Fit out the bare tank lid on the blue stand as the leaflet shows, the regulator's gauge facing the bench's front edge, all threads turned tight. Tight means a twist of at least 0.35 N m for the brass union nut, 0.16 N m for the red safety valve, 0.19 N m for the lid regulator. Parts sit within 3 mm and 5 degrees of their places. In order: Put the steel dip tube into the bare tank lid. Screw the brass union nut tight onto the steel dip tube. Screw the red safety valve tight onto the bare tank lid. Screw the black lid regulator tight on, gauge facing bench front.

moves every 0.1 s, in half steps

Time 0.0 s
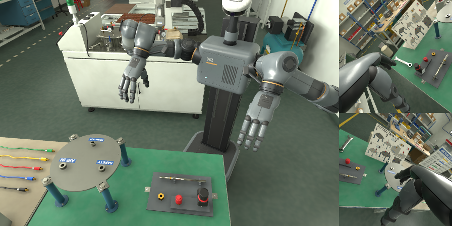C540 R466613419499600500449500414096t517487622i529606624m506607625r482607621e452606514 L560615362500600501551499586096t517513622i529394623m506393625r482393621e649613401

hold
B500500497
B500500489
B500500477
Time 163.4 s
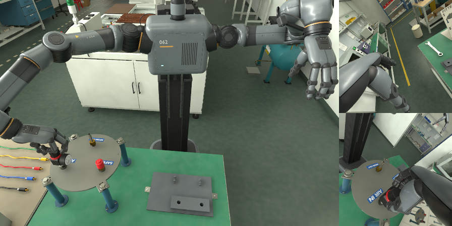C540 R396635363501600501594499533042t517517624i526577625m506576624r487540566e393573433 L597581378500600501496499600096t517513622i529394623m506393625r482393621e635576472

R499500499500400503500
R500500497500400503500i500499500
R497500497502400504500e546486456
R497498497502398504500
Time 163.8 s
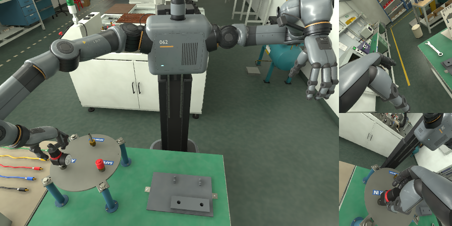C540 R395635363501600501546499589042t517517624i526576625m506576624r487540566e404574420 L597581378500600501496499600096t517513622i529394623m506393625r482393621e635576472

R499498499500398503500
R499498499500398503500
R497498497500400503500e496448516
R497498497499400501500
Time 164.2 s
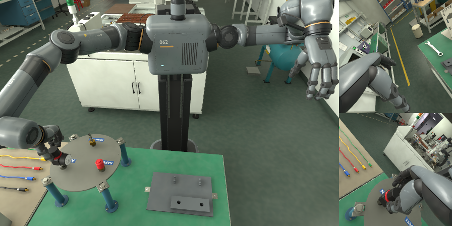C540 R395634362500600502471499596042t517517624i526576625m506576624r487540566e406565421 L597581378500600501496499600096t517513622i529394623m506393625r482393621e635575472

R500500497499400501500
R501500499499400501500
R501498499499400501500
R503498500500400500500
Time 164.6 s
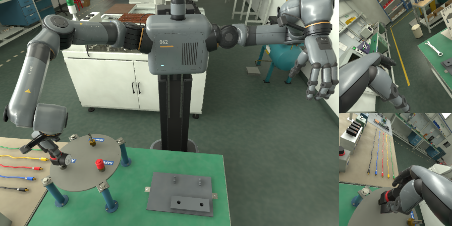C540 R395634361499600501413499548042t517517624i526576625m506576624r487540566e400556430 L597581378500600501496499600096t517513622i529394623m506393625r482393621e635575472

R503498500500400500500e464476565
R503500500500402500500
R504500501499402499500
R503500503499400499500
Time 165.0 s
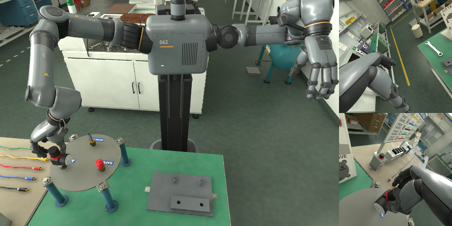C540 R396634361499600501403500474042t517517624i526576625m506576624r487540566e391553446 L597581378500600501496499600096t517513622i529394623m506393625r482393621e635576472

R500500503500424500500
R499498501500466500500
R500500500499492499500
hold
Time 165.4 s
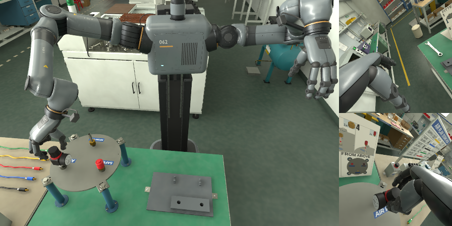C540 R396634362499600501418500442042t517517624i526576625m506576624r487540566e387554455 L596581378500600501496499600096t517513622i529394623m506393625r482393621e635576472

hold
Rt500505500i500495500m500495500
hold
Rt500505500i500495500m500495500
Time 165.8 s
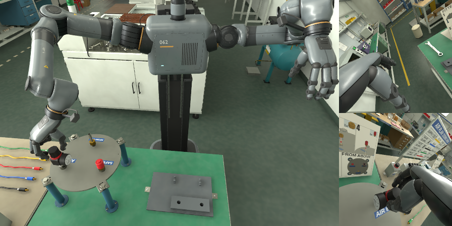C540 R396634362500600500418500442035t517521624i526572625m506572624r487540566e387554455 L597581378500600501496499600096t517513622i529394623m506393625r482393621e635576472

Rt500504500i500495500m500495500
Rt500504500i500495500m500495500
Rt500504500i500495500m500495500
Rt500501500i500499500m500499500
Rt501511497i500495498m500495498r500500499
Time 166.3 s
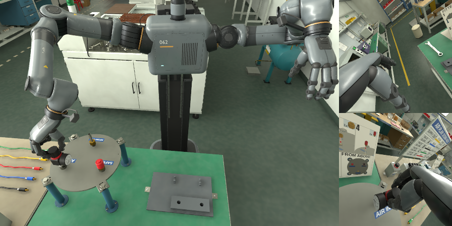C540 R396634362500600500418500443028t517524624i525568625m506568625r487540566e387554455 L597581378500600501496499600096t517513622i529394623m506393625r482393621e635576472

Rt502522494i499490497m500491496r500500497
Rt503528491i499486496m500487495
R499498499500524500500m500487495r500500497
R499500499500568500500t503527491i499485496m500486495r500500497e527486438
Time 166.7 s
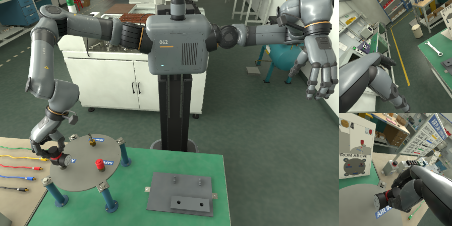C540 R396634362500600500411500455024t517526623i525567624m506567624r487540563e388554453 L597581378500600501496499600096t517513622i529394623m506393625r482393621e635576472

R497500497501598501500r500500497
R497500497501606501500r500500497
R497500500500606500500 L500500497
R496500502500608500500t504528490r500501497
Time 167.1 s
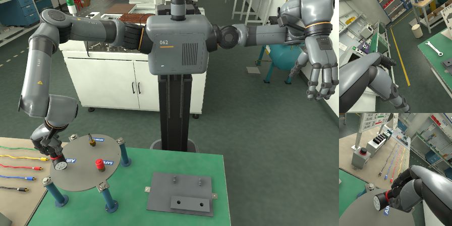C540 R396634361499600500406499533024t516526623i525566625m506567624r487540560e397554435 L597581378500600501496499600096t517513622i529394623m506393625r482393621e635575472

R496500502500608500500
R496500502500606500500 L500500503
R497500503500606500500r500501499e531538452
R497500503500606500500
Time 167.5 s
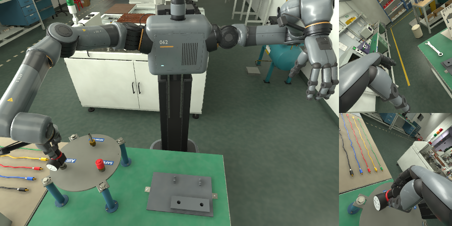C540 R395634362499600501460499592024t516526623i525566625m506567625r487541557e405561423 L597581378500600501496499600096t517513622i529394623m506393625r482393621e635576472

R497500503500606500500
R499500504500606500500t505528490m500486494r500501499
R499500504500606500500
R499500504500606500500
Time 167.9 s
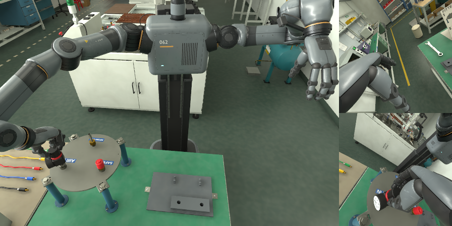C540 R395635362499600502539498592024t516526623i525566625m506567624r486542556e406572419 L597581378500600501496499600096t517513622i529394623m506393625r482393621e635576472

R500500506500606500500
R500500506499606499500
R500500503497606500500e438486573
R500500503499608501500 L500498503
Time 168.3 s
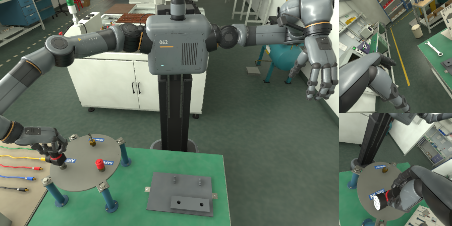C540 R396635363499600502593500536024t517526623i525566625m506567624r486543556e396574429 L597581378500600501496499600096t517513622i529394623m506393625r482393621e635576472

R503500503500608500500
R501500501499606499500
R501498501497594500500
R501498501497570500500 L500500500
